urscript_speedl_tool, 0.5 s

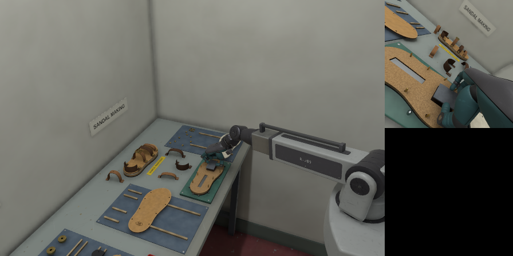R 93 918 1198, -2 100 -1, -92 -1 40, 13, tips 17 23 105, 17 71 105, 7 33 73, -8 30 66, -17 31 58. Base. Camera 1758, 0 51 86, 100 0 0

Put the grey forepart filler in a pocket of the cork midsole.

speedl(in_tool([-0.004, -0.003, 0.020, -0.03, 0.03, 0.01]), a=5)
rq_move(255)
set_thumb([0.000, 0.000, 0.000])
set_index([0.000, 0.000, 0.000])
set_middle([0.000, 0.000, 0.000])
set_ring([0.000, 0.000, 0.000])
set_little([0.000, 0.000, 0.000])
set_base([0.000, 0.000, 0.000])
